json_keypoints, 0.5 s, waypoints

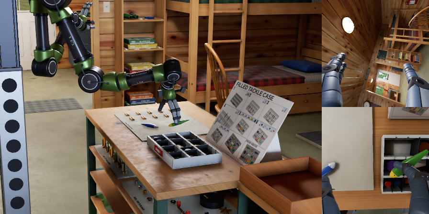R 540 -353 105, 12 -3 -99, 9 -100 4, 126, tips 0 -104 126, 12 49 146, -12 76 146. L 410 587 478, 64 71 29, 19 22 -96, 126, tips 0 75 145, 12 -74 147, -12 -74 147. Base. Camera -249 -2288 718, 35 90 -26, 93 -36 1
{"right": {"points": [525.6, -349.9, 224.2, 533.8, -280.4, 102.4, 546.3, -425.8, 107.9], "thumb": [0.0, -103.9, 126.4], "index": [11.5, 49.0, 146.4], "middle": [-11.5, 76.0, 145.6]}, "left": {"points": [332.6, 501.5, 443.1, 423.7, 602.6, 408.3, 395.3, 570.7, 548.0], "thumb": [0.0, 75.2, 145.4], "index": [11.5, -74.0, 146.6], "middle": [-11.5, -74.0, 146.6]}, "base": [0.0, 0.0, 0.000]}

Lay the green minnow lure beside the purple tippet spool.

{"right": {"points": [620.6, -411.9, 208.8, 648.2, -320.9, 105.4, 570.3, -442.1, 81.2], "thumb": [0.0, -104.2, 126.6], "index": [11.5, 54.3, 146.2], "middle": [-11.5, 71.0, 147.8]}, "left": {"points": [333.2, 500.7, 443.2, 424.3, 601.8, 408.4, 396.1, 569.9, 548.1], "index": [11.5, -74.1, 146.5], "middle": [-11.5, -74.1, 146.5]}, "base": [0.0, 0.1, 0.000]}
